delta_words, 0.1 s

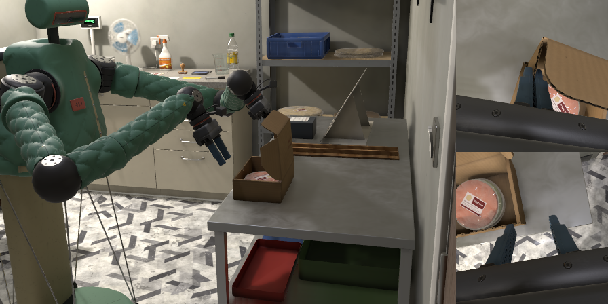R -31 514 1622, 48 87 -14, -27 0 -96, 50. L 158 481 1833, 62 78 -11, -17 0 -98, 2. Base. Camera 666, -1 29 96, 100 4 0

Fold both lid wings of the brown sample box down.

R right 19 up 15 near 6 tipnear 1 ccw 7 tipright 2 close 10 L up 1 tipaway 0 close 2 B500500500
